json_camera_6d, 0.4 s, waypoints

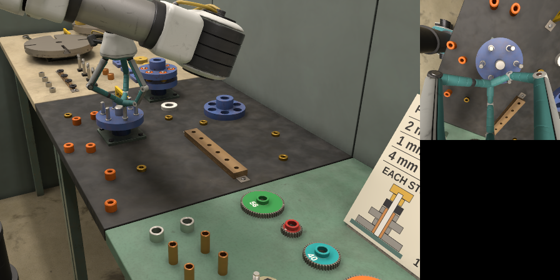R -213 -66 1146, -1 90 44, 88 -20 44, 0, tips 0 -1 165, 5 3 165, -4 3 166. Base. Camera 524, 1 -90 -44
{"arm": {"position": [-0.213, -0.066, 1.146], "rotation": [-0.482, -0.389, 0.785, 0.876, -0.199, 0.439], "gripper": 0.000, "thumb": [0.000, -0.001, 0.165], "index": [0.005, 0.003, 0.165], "middle": [-0.004, 0.003, 0.166]}, "base": [0.000, 0.000, 0.000]}

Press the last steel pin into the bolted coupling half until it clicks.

{"arm": {"position": [-0.209, -0.037, 1.159], "rotation": [-0.482, -0.387, 0.786, 0.876, -0.200, 0.439], "gripper": 0.034, "thumb": [0.000, 0.021, 0.147], "index": [-0.022, -0.013, 0.144], "middle": [0.025, -0.014, 0.142]}, "base": [0.000, 0.000, 0.000]}
